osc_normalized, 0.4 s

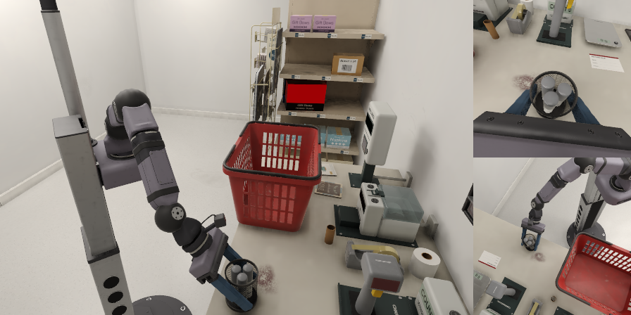R 190 -621 38, 50 -46 -74, -68 -74 0, 77. Camera -97 -1035 670, 46 76 -46, 85 -52 0

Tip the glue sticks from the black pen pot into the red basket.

[0.001, 0.004, 0.187, 0.000, 0.000, 0.000, -0.09]
